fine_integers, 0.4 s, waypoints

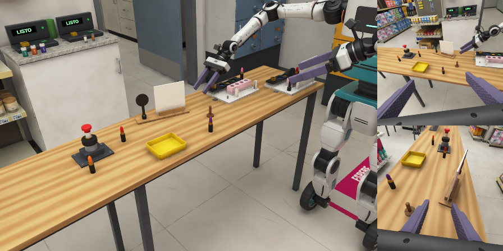R 572 -570 904, 78 1 -63, 1 -100 0, 56. L 574 -57 1130, 32 -80 -50, -93 -37 0, 128. Base. Camera 1482 499 1531, -53 -68 -51, -78 63 -4
57213,-56992,90397,-28309,-158,-13526,5580,57367,-5693,112999,19243,-12996,11121,12800,0,0,0

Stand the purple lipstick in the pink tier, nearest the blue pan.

62640,-43678,90013,-29734,3056,-11594,5580,57363,-5674,112994,19245,-12992,11121,12800,43,0,-1
